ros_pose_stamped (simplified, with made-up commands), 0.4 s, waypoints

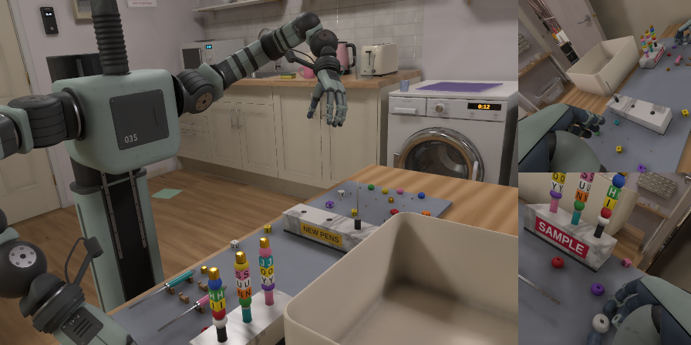R 571 -325 7, 1 42 -91, 100 -1 1, 15, tips 14 19 90, 14 58 92, 5 37 62, -8 34 55. L 470 266 218, -15 -31 -94, -90 43 1, 81, tips 13 10 103, 18 -89 104, 3 -89 105, -11 -90 102. Base. Camera 1002 -510 410, -66 68 -32, 74 67 -8
right_pose: {position: {x: 0.5714, y: -0.3249, z: 0.0073}, orientation: {x: -0.694, y: -0.687, z: -0.155, w: 0.149}}
right_gripper: {position: 0.0154}
right_thumb: {thumb_x: 0.0142, thumb_y: 0.0195, thumb_z: 0.0903}
right_index: {index_x: 0.0143, index_y: 0.0583, index_z: 0.0916}
right_middle: {middle_x: 0.0052, middle_y: 0.0366, middle_z: 0.0623}
right_ring: {ring_x: -0.0083, ring_y: 0.0336, ring_z: 0.0554}
left_pose: {position: {x: 0.4698, y: 0.2662, z: 0.2179}, orientation: {x: 0.528, y: -0.831, z: 0.091, w: 0.150}}
left_gripper: {position: 0.0806}
left_thumb: {thumb_x: 0.0126, thumb_y: 0.0103, thumb_z: 0.1033}
left_index: {index_x: 0.0177, index_y: -0.0890, index_z: 0.1043}
left_middle: {middle_x: 0.0034, middle_y: -0.0895, middle_z: 0.1053}
left_ring: {ring_x: -0.0105, ring_y: -0.0901, ring_z: 0.1021}
base: {forward: 0.0000, left: 0.0000, turn_left: 0.000}

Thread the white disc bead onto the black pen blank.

right_pose: {position: {x: 0.5716, y: -0.3249, z: 0.0069}, orientation: {x: -0.694, y: -0.687, z: -0.155, w: 0.149}}
right_gripper: {position: 0.0072}
right_thumb: {thumb_x: 0.0141, thumb_y: 0.0238, thumb_z: 0.0903}
right_index: {index_x: 0.0154, index_y: 0.0502, index_z: 0.0917}
right_middle: {middle_x: 0.0052, middle_y: 0.0368, middle_z: 0.0620}
right_ring: {ring_x: -0.0083, ring_y: 0.0334, ring_z: 0.0549}
left_pose: {position: {x: 0.4700, y: 0.2659, z: 0.2179}, orientation: {x: 0.528, y: -0.831, z: 0.091, w: 0.150}}
base: {forward: 0.0000, left: 0.0001, turn_left: 0.000}
